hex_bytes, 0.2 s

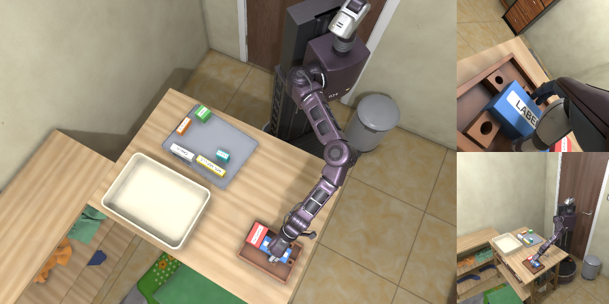R 90 1306 129, -21 98 7, -50 -4 -87, 64, tips 12 1 104, 20 78 105, 5 78 105, -8 34 55, -18 33 47. Base. Camera 2148, -6 92 38, 100 7 0

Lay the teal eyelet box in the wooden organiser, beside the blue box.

7EB80A78A80080080033A800800800800800800800800800800800800800800800800800800
